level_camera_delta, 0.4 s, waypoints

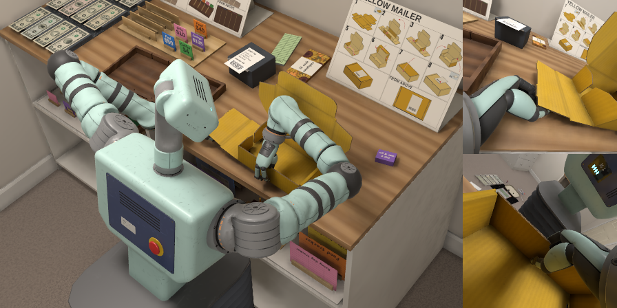R -7 1399 1234, 1 100 5, -66 5 -75, 0, tips 15 35 103, 20 45 104, 4 46 104. L -164 1398 1402, 74 44 -51, -44 -27 -86, 6, tips 12 -30 104, 17 -48 105, 4 -48 105. Base. Camera 2230, -6 72 69, 100 8 0

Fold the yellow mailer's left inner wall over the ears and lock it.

R499522497498500497500t503524487i496486493m500493497 L500500500500500500501t500500500i500500500m500500500 B500500500
